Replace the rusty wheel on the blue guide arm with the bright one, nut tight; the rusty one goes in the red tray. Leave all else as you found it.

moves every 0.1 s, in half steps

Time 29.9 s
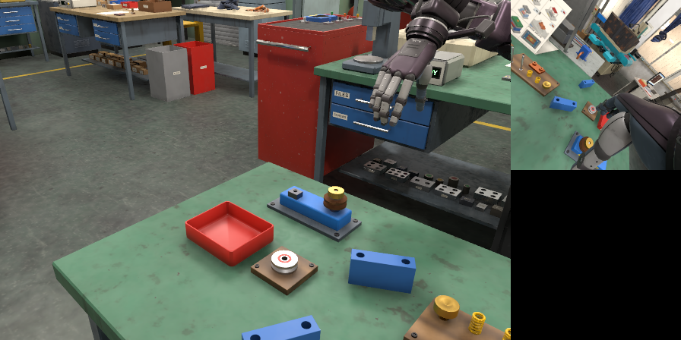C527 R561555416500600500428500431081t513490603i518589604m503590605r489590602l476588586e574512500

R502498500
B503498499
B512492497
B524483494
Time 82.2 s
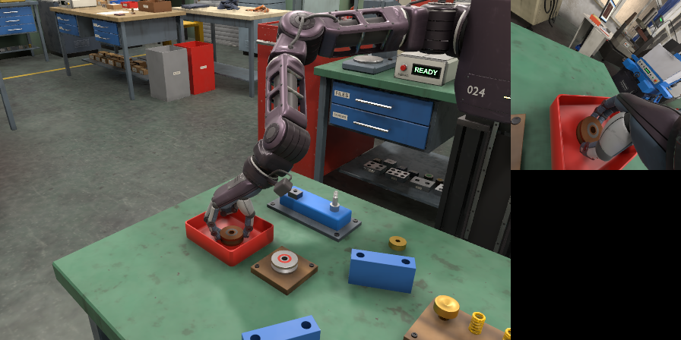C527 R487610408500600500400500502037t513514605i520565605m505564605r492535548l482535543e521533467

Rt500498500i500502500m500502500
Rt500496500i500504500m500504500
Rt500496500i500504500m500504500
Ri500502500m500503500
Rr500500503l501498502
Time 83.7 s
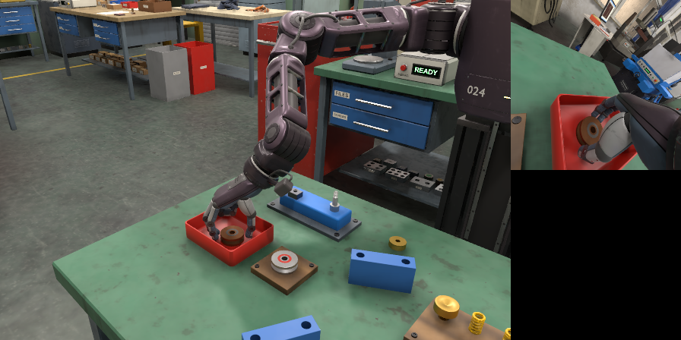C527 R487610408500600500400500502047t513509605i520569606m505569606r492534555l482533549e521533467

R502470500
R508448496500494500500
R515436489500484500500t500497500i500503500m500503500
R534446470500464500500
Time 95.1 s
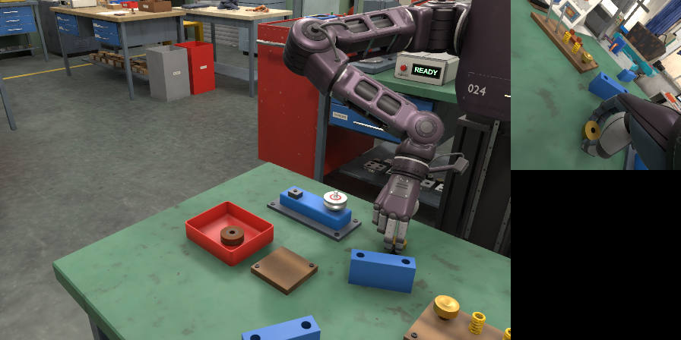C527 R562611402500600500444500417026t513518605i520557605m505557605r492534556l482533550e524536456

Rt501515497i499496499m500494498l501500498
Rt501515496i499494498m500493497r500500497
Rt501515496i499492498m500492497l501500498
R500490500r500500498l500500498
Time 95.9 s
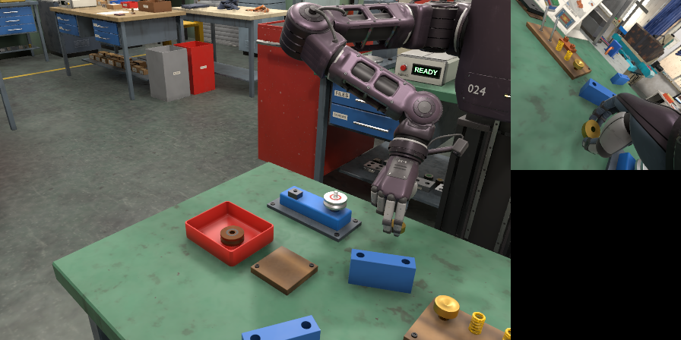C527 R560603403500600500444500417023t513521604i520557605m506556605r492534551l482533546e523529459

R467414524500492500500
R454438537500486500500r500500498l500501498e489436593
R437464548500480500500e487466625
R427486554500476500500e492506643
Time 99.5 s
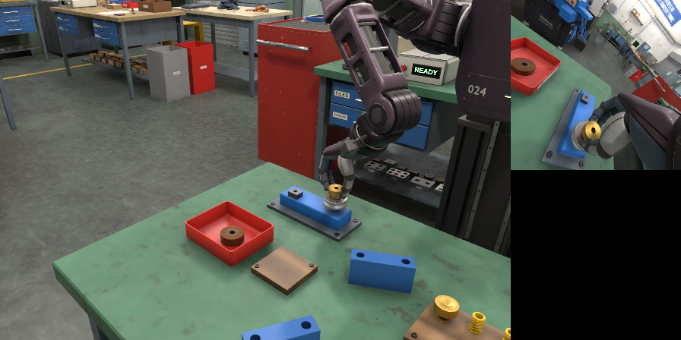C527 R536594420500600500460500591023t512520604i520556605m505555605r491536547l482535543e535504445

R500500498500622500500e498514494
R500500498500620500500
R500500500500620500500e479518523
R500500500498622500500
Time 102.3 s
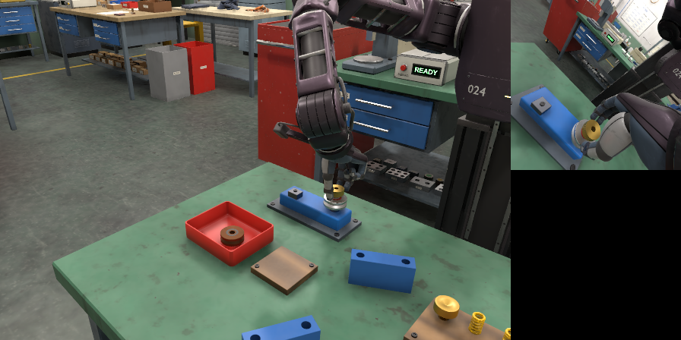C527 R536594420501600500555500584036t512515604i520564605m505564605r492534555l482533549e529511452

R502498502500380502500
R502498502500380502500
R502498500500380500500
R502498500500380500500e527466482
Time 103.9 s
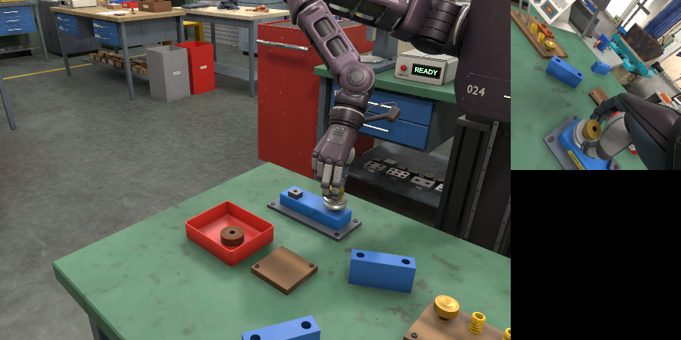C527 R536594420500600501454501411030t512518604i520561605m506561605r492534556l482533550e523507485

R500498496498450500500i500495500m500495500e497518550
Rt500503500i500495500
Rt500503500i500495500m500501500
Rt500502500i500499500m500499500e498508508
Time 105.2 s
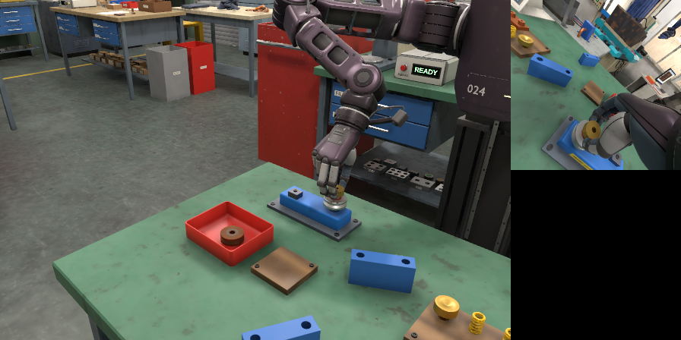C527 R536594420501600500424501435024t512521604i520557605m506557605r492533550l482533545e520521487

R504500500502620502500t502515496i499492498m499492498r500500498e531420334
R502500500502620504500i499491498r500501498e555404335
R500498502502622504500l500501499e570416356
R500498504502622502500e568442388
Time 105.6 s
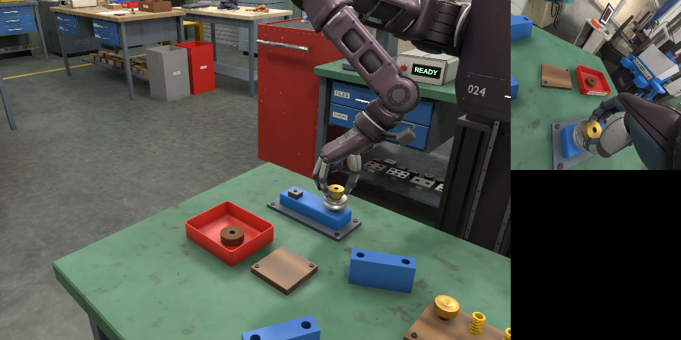C527 R536594420500600500401500512023t512522604i520557605m505558605r492534548l482535544e529506456

R500498504502620500500e552470421
R500498502500622500500e535490446
R502498502500622500500r500501499
R502498502500622500500e497526486
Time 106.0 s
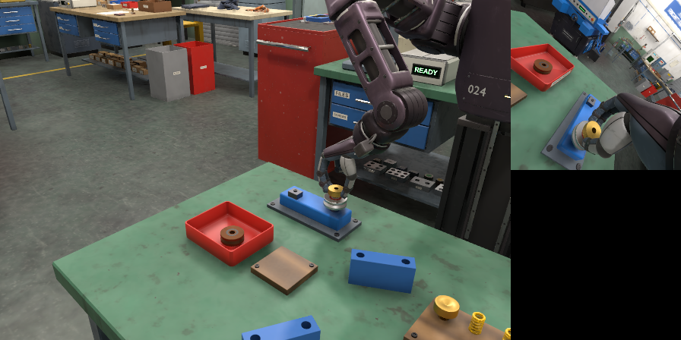C527 R536594420500600500442500581023t513521604i520556605m505557605r492534548l482535543e536502444

R504500502500620500500e494522494
R504500502500620500500e492518500
R504498500500620500500
R504498500500618498500e476520529
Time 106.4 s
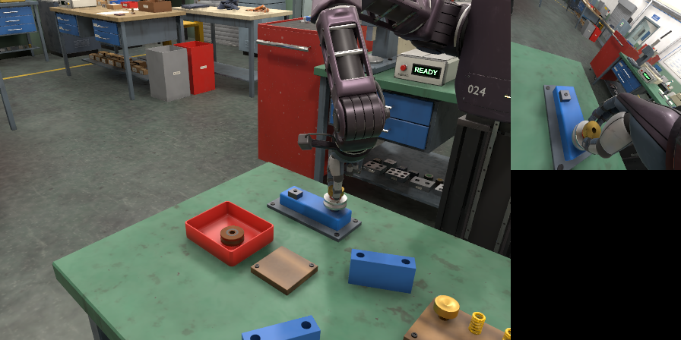C527 R536594420499600500511500599023t512521604i520556605m505557605r492535547l482535543e534507445

R504498500500618498500
R504498500500618500500t502513497i499494499m500493498r499501500e463518560
R504500500500620500500t502511498i499495499m500494498e455528585
R504500500500620500500e452538611
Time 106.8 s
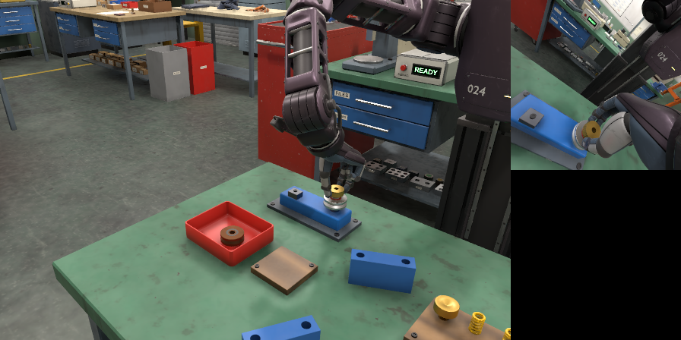C527 R536594420500600500586500551023t513521604i520557606m506557606r491536547l482535543e527511457

R504500500500620500500e455552629
R502498500500620500500t501512497e466556636
R502498500500620500500e483536627
R502498498500618500500e496520612
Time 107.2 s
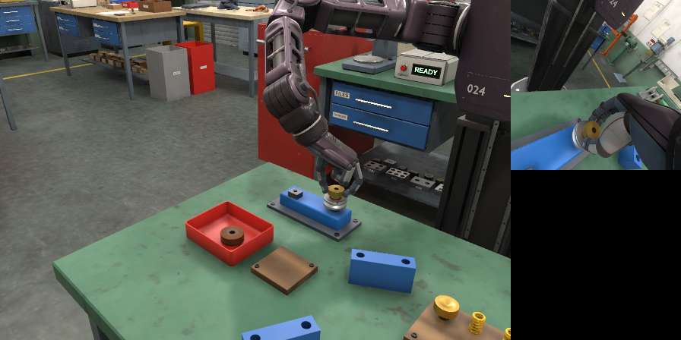C527 R536594420500600500596500471023t513521604i520557606m506558606r491536547l482535543e520520482

R502498498500612500500t501508498i499496499m500495498e503514598
R502498498498592500500t500502500i500499500m500499500e506510576
R502498498498566500500t500499500i500501500m500501500e507504548
R502500498500536500500t500497500i500503500m500503500e503506526
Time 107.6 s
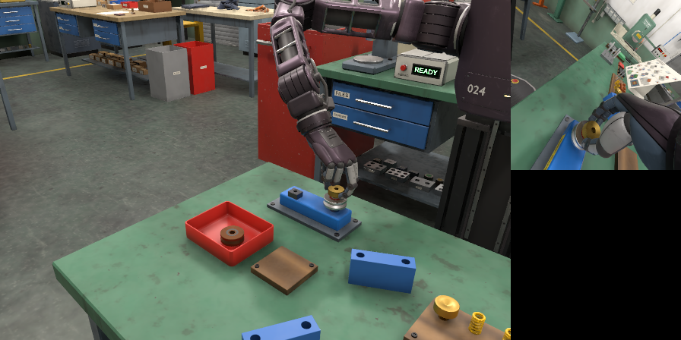C527 R536594420500600499560500420026t512520605i521558606m506559606r491536547l482535543e521521497

R502502500502508500500t500495500i500506500m500505500
R502502500502474500500t500494500i500506500m500505500r500499504l500500502
R502500500500444500500t500497500r500499503l500498504
R502500500500414500500r500499505l501497504
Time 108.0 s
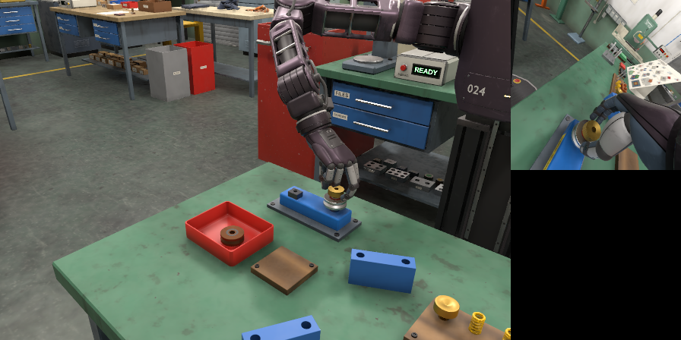C527 R536594420500600500569500428037t512514605i521564606m506564606r491535550l481535545e520525496

R502500498500394500500i499500500r500499504l501499504
R504500498500382500500r500499504l501500503e495512406
R504500498500380500500r500500502e502490392
R504498500502380500500r500500502e512466385
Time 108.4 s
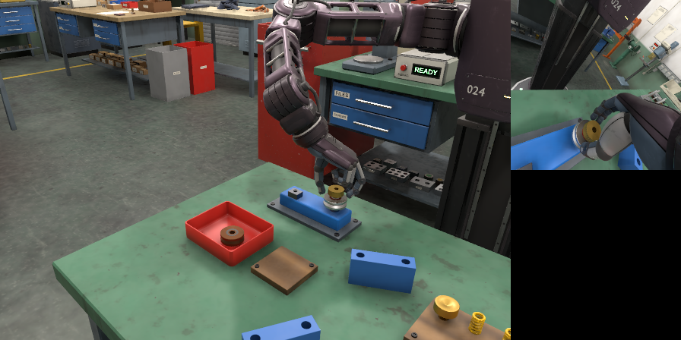C527 R536594420500600499599500486037t512514605i520564606m506564606r491534554l482533549e519527479

R504498498500380500500e527434376
R502498500500378502500e547410367
R500498500500380502500e561412374
R500496502500380502500e560434398
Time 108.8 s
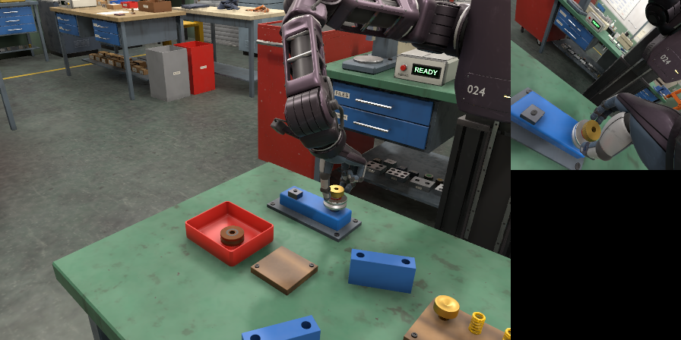C527 R536594420500600499571500570037t512514605i520564606m506564606r491534556l482533550e527513454

R502498502500380502500
R502498502500380502500e538468454
R502500500500380500500
R502498500502380500500
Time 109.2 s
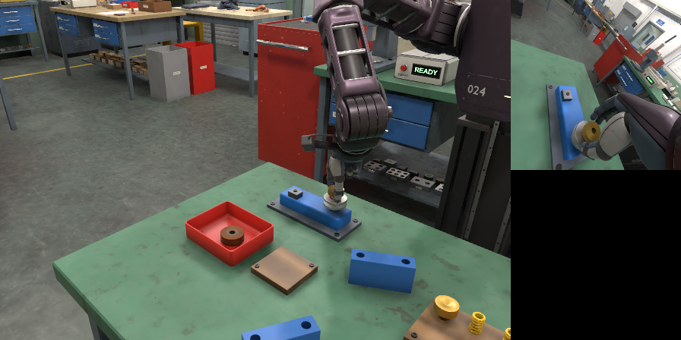C527 R536594420500600500495500600037t512514605i520564606m506564606r491534556l482533550e535505444

R502498498500382500500e523466489
R502498500500380502500
R502500500500380500500e507470512
R504500500500382500500e488484531
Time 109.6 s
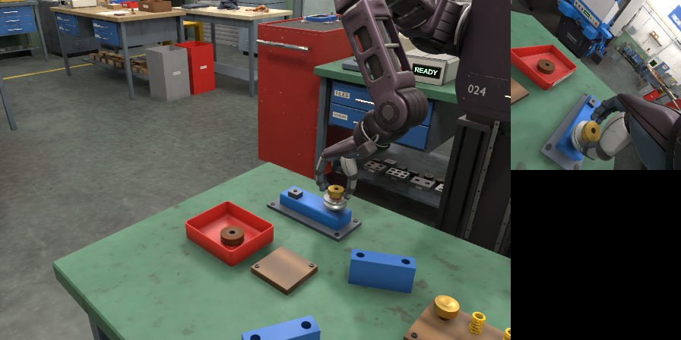C527 R536594420500600501423500564037t512514605i520564606m506564606r491534556l482533550e539498443

R502498500498382500500e473494550
R502498500498382500500e465502564
R502498498498382500500e455508587
R502500498498382500500e444526613
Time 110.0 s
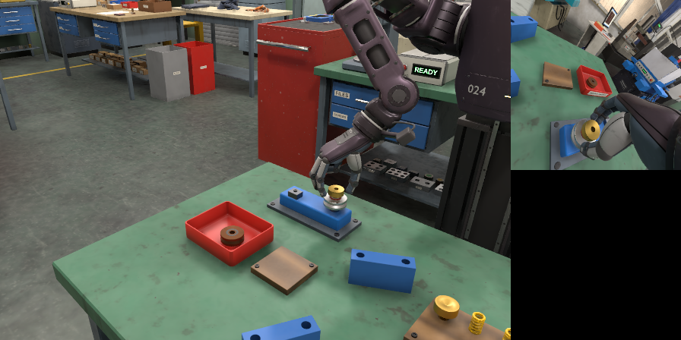C527 R536594420501600501401501487037t512514605i520564606m506564606r491534556l482533550e532498455

R502500498498380500500e442542641
R500500498498380500500e453550657
R500498500498386500500t500505500i500494500m499494500e472546646
R500498498498408502500e488534605
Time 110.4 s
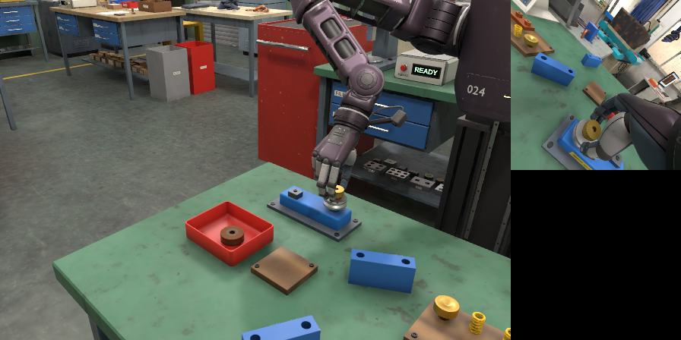C527 R536594420501600501434501425037t512515605i520564606m506564606r491534556l482533550e523506483

R500498498498434502500t500505500i500493500m500494500e496522568
R500500496498466500500t500505500i500498499m500498499e498516536
Rt500505500
Rt500503499i500496499m500497499
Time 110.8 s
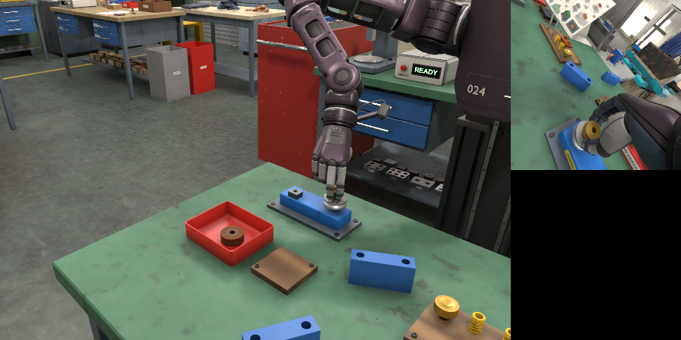C527 R536594420500600500468500405026t513520605i520558605m505559605r491534556l482533550e523509492

Rt501508498i500493499m500494499r500500498l500500499e498504508
Rt501514496i499490498m500492497l500500498
Rt501515496m500492497r500500497
Rt501516496l501500498
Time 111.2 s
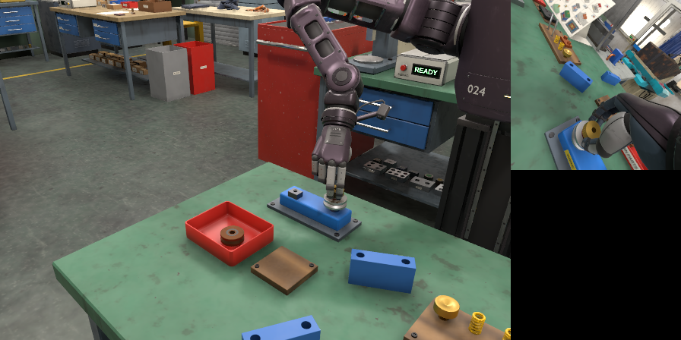C527 R536594420500600500468500405023t513521604i520556605m506557605r491534554l482533548e522510492

R502498500500516500500i499491498r500500498l501500498e496518506
R502498500500540500500r500500498e490544509
R502500500502572500500i499492498r500500498l500500498e484570495
R502500500502600500500
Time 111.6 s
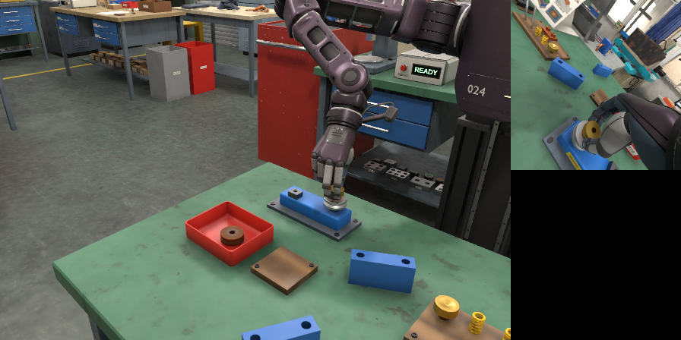C527 R536594420500600500445500417023t512521605i520556605m506557605r492534551l482533546e521518492

R502500500502614500500r500500498l500500498e494516398
R504500500502618500500e520444347
R502500500502620502500e543404333
R500498502502620504500r500501498l500501499e563408344
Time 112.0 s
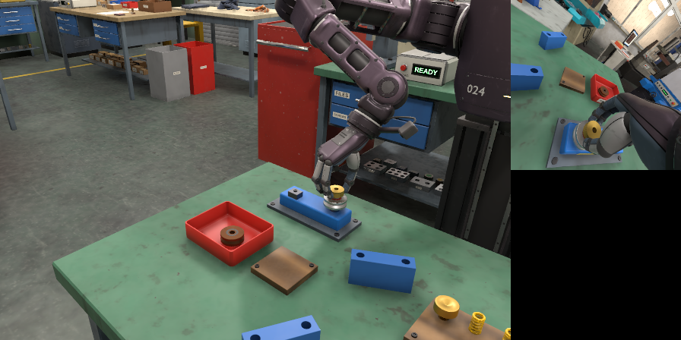C527 R536594420502600500402502480023t511521604i520556605m506558605r492533549l482533544e523512467

R500498504502624504500e573426368
R500498502502622502500e559458405
R500498502500622500500e544480433
R502498502500620500500
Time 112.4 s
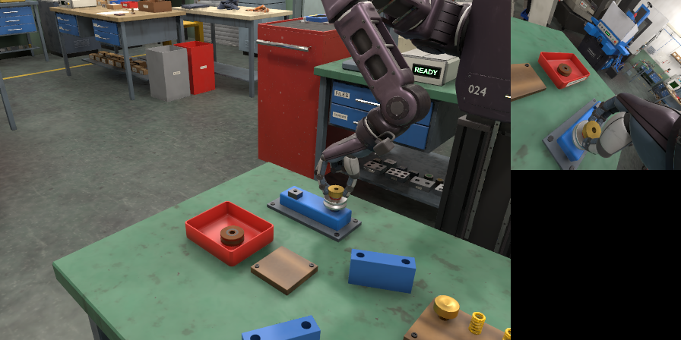C527 R536594420500600500414500551023t512521604i521556605m506557605r492534548l482534543e535502447

R502498502500620500500e505518480
R502498502502620500500t503515496m499492498r500501499l500501499e497522490
R502498502500618500500e496516496
R504498500500620500500
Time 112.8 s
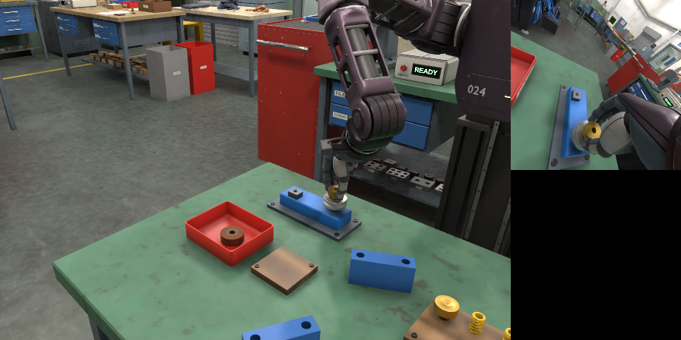C527 R536594420500600500489500599023t512521605i520556605m505557605r492535547l482535542e535505444

R504498500500620500500e479518523
R504498500500620500500
R504498500500620500500
R504498500498620500500e458522574
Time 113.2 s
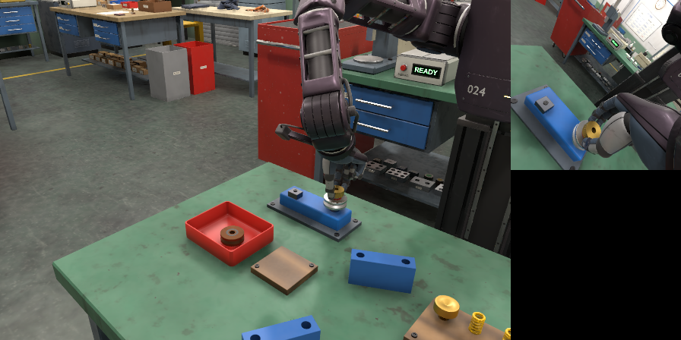C527 R536594420500600500566500575023t513521605i520556605m505557606r492535547l482535542e530509450

R502498500498620500500e452534601
R502498500500618500500e453546619
R502498500500620500500e461552630
R502498500500622500500e475546632
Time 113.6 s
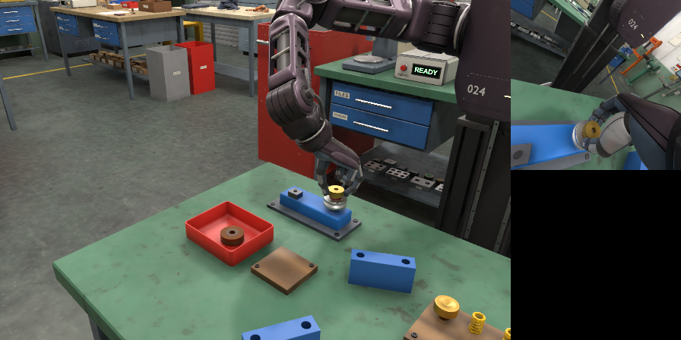C527 R536594420500600500600500503023t513521605i520556605m505557606r492535547l482535542e521517472

R502498500500622500500e489532625
R502498500500620500500m500493498r500501500e500516610
R502498500498602500500t501507498i499496499m500496499e505512586
R502498500498578500500t500499500i500501500m500500499r500499500e508506564
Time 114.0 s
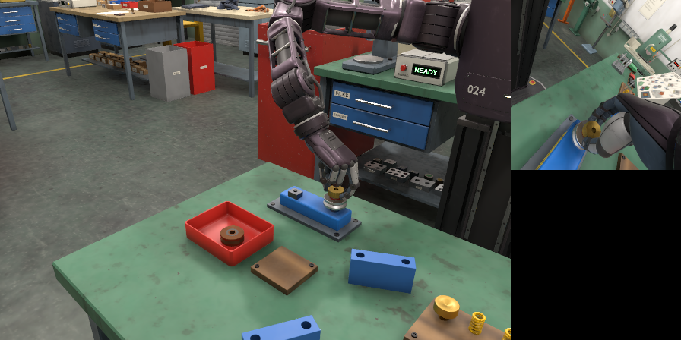C527 R536594420500600501577500436023t513521604i520556606m505557606r492536547l482535542e520522493

R502498500498548500500t500497500i500502500m500502500r500499500e506506536
R502500498t500495500i500504500m500504500e503508516
R502500498500490502500t500494500i500507500m500506500r500500501l500499502e498516502
R502502500502460502500t500496500i500505500m500504500r500499505l500498504
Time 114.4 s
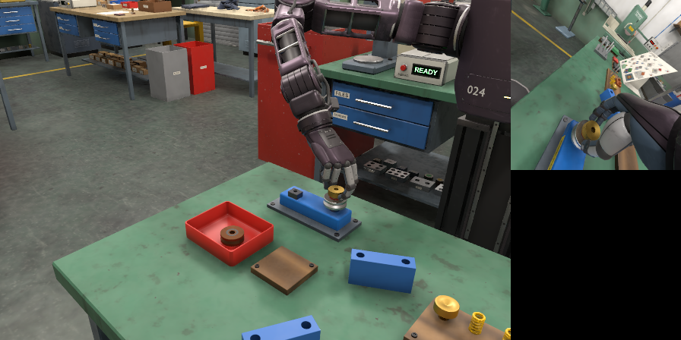C527 R536594420500600500557499418033t513516604i521561606m506562606r492535547l482535543e521523498

R502502500502428502500m500502499r500499504l500499503
R502500498500400500500l501499504
R504500498500384500500i499500500r500501503l501499503e493514416
R504500498500380500500l501499503
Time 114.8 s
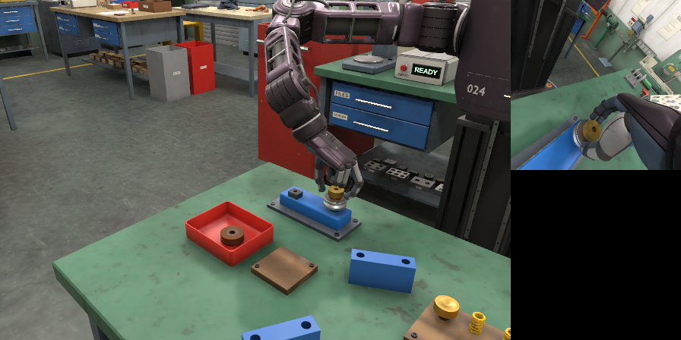C527 R536594420500600500590500456037t513514604i521564606m506564605r492534551l482533547e519528487

R504500498500380500500t500501500r500500503e506480393
R504498500500378500500l500500501e518450383
R504498500500380502500l500500501e537414370
R502498500500380502500r500500501e555408369
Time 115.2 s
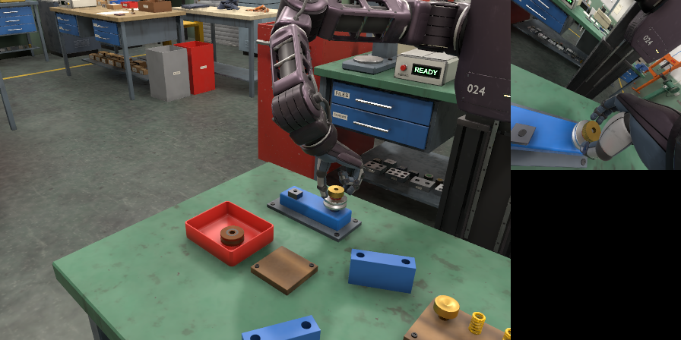C527 R536595420501600499589500546036t513515604i520564606m506564605r492534555l482533549e522520464

R498496500500382502500e562420386
R500498502500380502500e555444415
R500498502500380502500
R502498500502380502500
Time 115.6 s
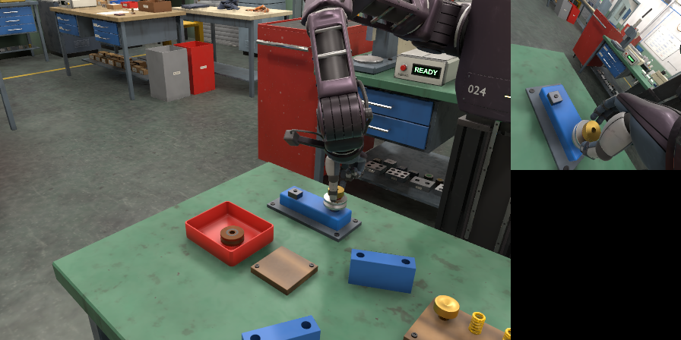C527 R536594420500600499526501597036t513515604i520564606m506564605r492534555l482532550e533507446

R502498500502380500500e531470472
R504500500500380500500
R504500500500380500500
R502498500500382500500
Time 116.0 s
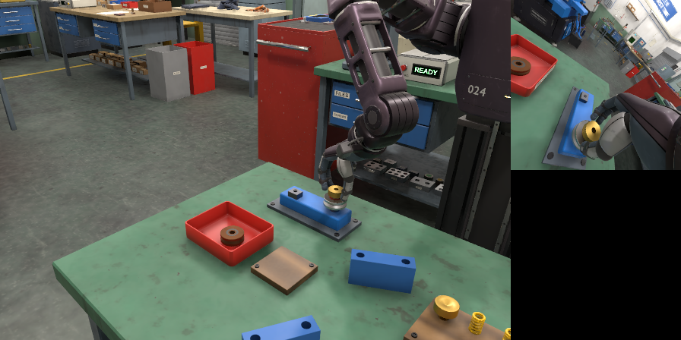C527 R536595420500600500446500584036t513515604i520564606m506564605r492534555l482533550e538501442

R502498500500382500500e499476520
R502498500500380500500e480488541
R502500500498382500500e465500558
R502500498498382500500e460502572
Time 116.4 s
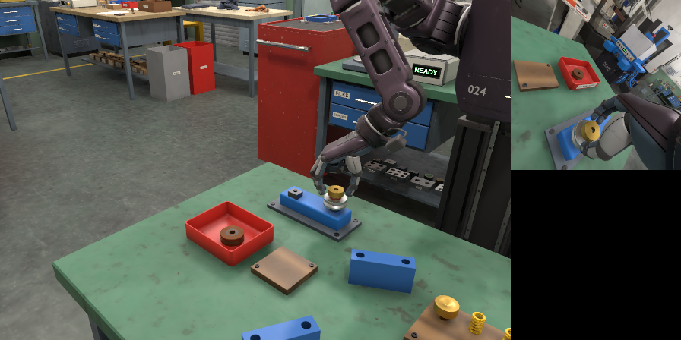C527 R536595420500600501402500518036t513515604i520564606m506564605r492534555l482533550e535498449

R502500498498382500500e449516597
R502498498498380500500e441534631
R502498500498380500500e444546653
R500498500498382500500t500501500i500498500m500499500e462548654
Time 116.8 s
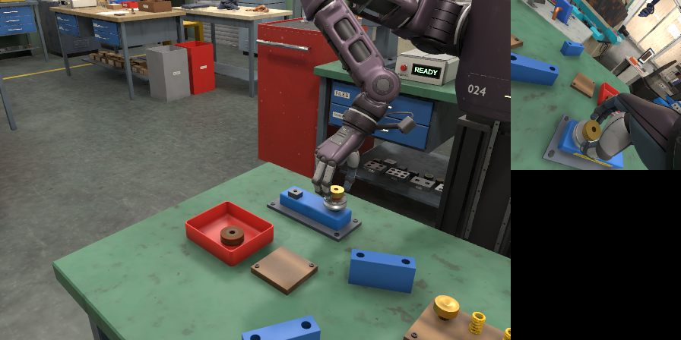C527 R536594420501600501420501440036t513515604i520564606m506564605r492534555l482533550e525503472

R500498498498396500500t500505500i500494500m500495500e481540627
R500498496498418502500i500494500e493528589
R500498496498450500500t500505500i500494500m500495500e499518550
R500500498t500504500i500498499m500495500
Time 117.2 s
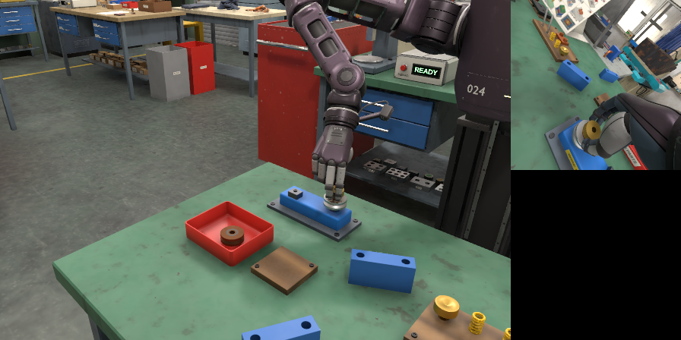C527 R536594420500600500466500406027t513520605i520558606m505559605r492534555l482533550e523509491

Rt500499500m500495500
R500500500500500500500t500503499i500496499m500499499
Rt500509498i500493499m500497499r500500499l500501499
Rt500512497m500496498r500500497l501500498
Ri499494499l501500498
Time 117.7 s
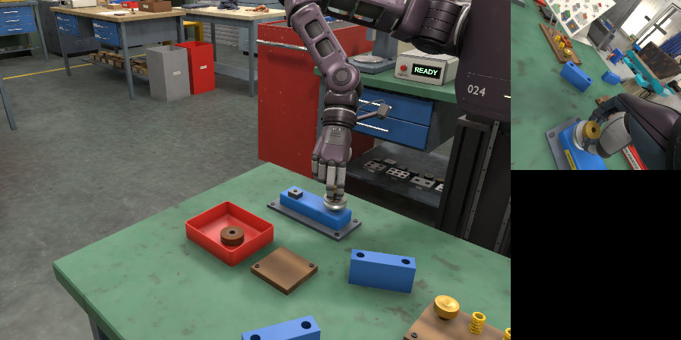C527 R536594420500600500468500405024t513521604i521557605m506558605r492534554l482533549e523509492

Ri499493499l501500498
Rm499495499r500500498l500500498
R502500500500516500500r500500498l500500498e495524510
R502500500500540500500t500511498i499493498r500500498l500500498e490552509
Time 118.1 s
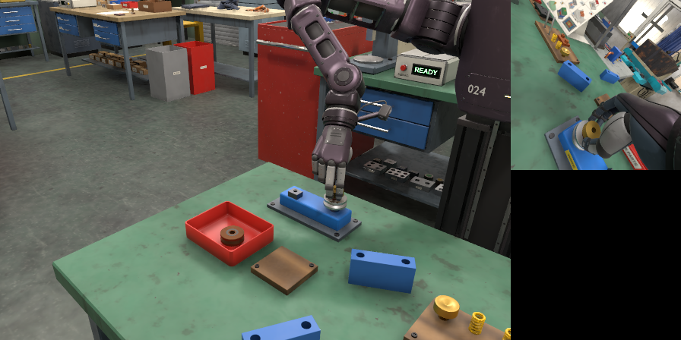C527 R536594420500600500461500408023t512521604i521556606m505558605r492534551l483533546e522511492

R500500500500572500500m500495498r499500498l500500498e486576495
R500500500502598500500t502512497r499500498
R502500500502616500500t502513497i498493498m500494498r500500498l500501498e492518400
R504502498502618500500t502514496i498491498r500501498e518446347
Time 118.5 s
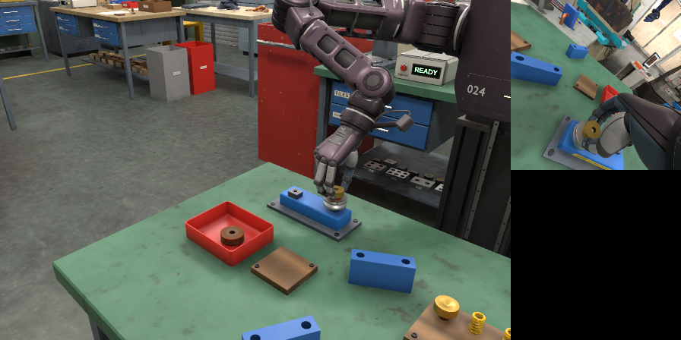C527 R536595420502600500412501452023t513521604i520557606m505558605r492534549l482534544e520521484

R502500500502622502500e545406327
R500498502502620504500m500493498l500501499e563408344
R500500502502620504500r500501499e571432370
R500500502502620502500e557460409
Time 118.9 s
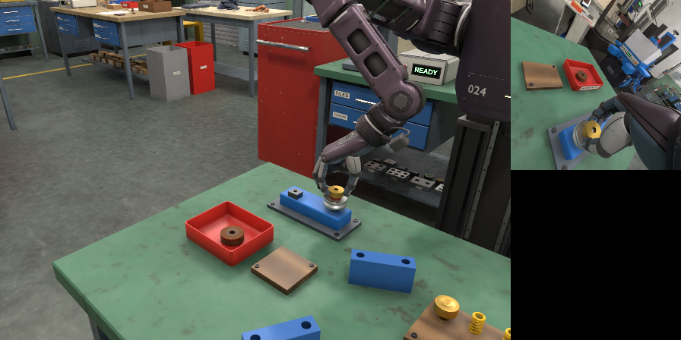C527 R536595420500600500405500531023t513521604i520556606m506558605r492535547l482535543e530504453

R500498502500622500500e544480433
R502500502500622500500
R502498502500622500500e503518482
R502500502500620500500e496522492
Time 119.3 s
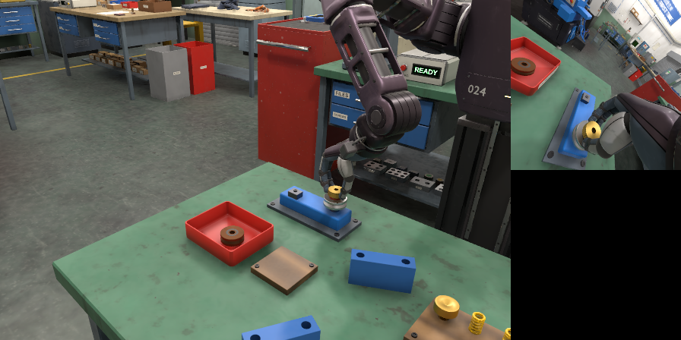C527 R536594420500600500461500592023t512521604i520555606m506557605r492535547l482535543e535504444

R502500502500620500500e494516498
R504498500500618498500e488516509
R504498500500620498500
R504498500500618500500
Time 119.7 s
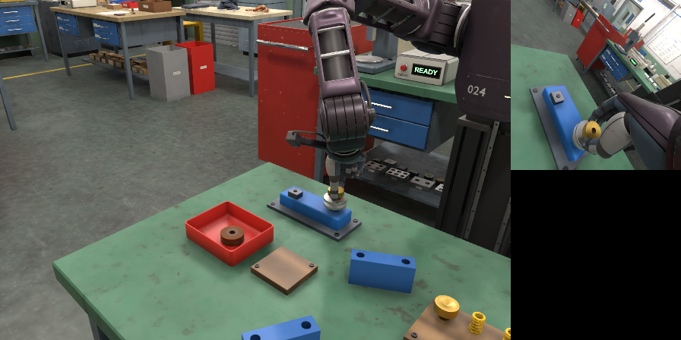C527 R536594420500600500532500595023t512521604i520556606m506557605r492535547l482535543e533508446

R504500500500618500500
R504500500500618500500e460522572
R502498500500618500500t503515496r500501500e453532599
R502500500500618500500e455542619
